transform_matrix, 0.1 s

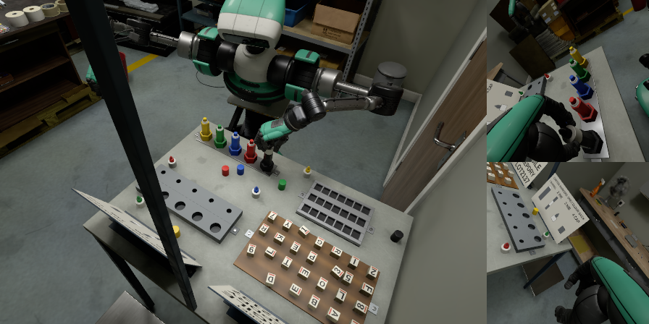R 549 -308 1063, 0 0 -100, 90 43 0, 17, tips 15 24 124, 15 69 125, 6 43 74, -10 40 66, -22 39 60. L 435 211 968, 1 1 -100, -25 97 1, 20, tips 16 -29 124, 24 -64 125, 7 -64 125, -10 -42 56, -22 -41 51. Base. Camera 1084 399 1639, -61 -26 -75, -43 90 3
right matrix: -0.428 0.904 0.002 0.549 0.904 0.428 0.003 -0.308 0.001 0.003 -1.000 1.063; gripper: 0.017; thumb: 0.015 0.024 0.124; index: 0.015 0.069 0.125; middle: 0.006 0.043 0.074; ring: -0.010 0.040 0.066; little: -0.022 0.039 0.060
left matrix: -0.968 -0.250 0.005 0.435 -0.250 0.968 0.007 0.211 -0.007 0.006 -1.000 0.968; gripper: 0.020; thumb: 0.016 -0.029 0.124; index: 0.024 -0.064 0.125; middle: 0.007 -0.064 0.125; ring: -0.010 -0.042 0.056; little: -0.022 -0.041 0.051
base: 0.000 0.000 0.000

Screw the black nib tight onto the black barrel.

right matrix: -0.428 0.904 0.001 0.549 0.904 0.428 0.003 -0.309 0.002 0.002 -1.000 1.062; middle: 0.006 0.044 0.075; ring: -0.010 0.040 0.065; little: -0.021 0.039 0.060
left matrix: -0.974 0.225 -0.001 0.434 0.225 0.974 0.005 0.210 0.002 0.005 -1.000 0.968; gripper: 0.005; thumb: 0.017 -0.047 0.119; index: 0.023 -0.053 0.122; middle: 0.006 -0.055 0.122; ring: -0.011 -0.043 0.056; little: -0.021 -0.041 0.052
